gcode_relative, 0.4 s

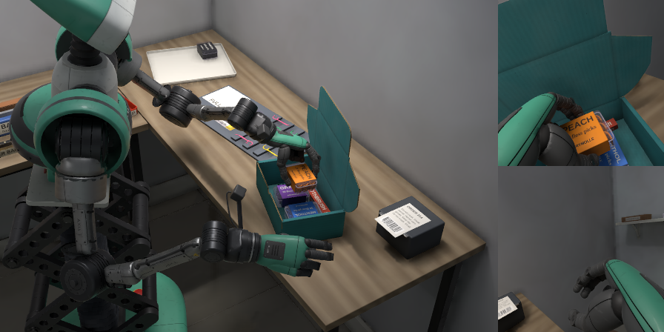R 516 -434 194, 74 35 -58, 63 -66 40, 24, tips 15 27 124, 24 66 125, 6 66 125, -10 41 66, -22 39 59. L 550 -102 123, 19 -32 -93, -97 -18 -14, 53, tips 16 -12 125, 23 -79 126, 7 -80 125, -10 -43 56, -22 -41 51. Base. Camera 250 -1339 1120, 11 79 -61, 99 -13 0

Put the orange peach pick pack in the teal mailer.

T1 G91 G1 X0.0 Y0.0 Z0.0 A0.0 B0.0 C0.0 S24.3
T2 G91 G1 X2.4 Y-27.6 Z-1.9 A-0.1 B-0.6 C-2.3 S38.0
T2 M100 (thumb) -1.1 0.9 -0.7
